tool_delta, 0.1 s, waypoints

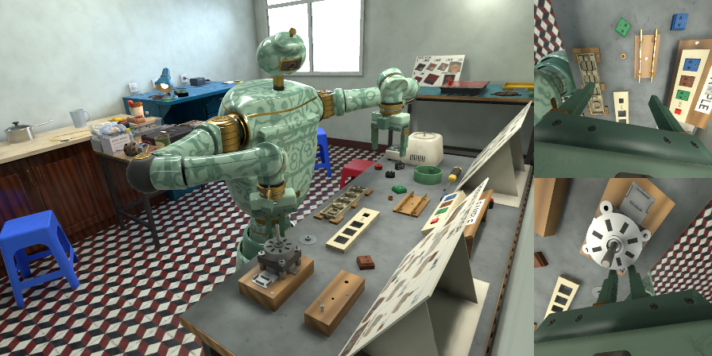R -16 479 744, 1 100 1, -100 1 -10, 20. L 367 376 1049, 1 100 0, 58 0 -82, 96. Base. Camera 581, -3 39 92, 100 8 0

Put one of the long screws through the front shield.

R500500500500500500500 L500500500500500501500 B500501500
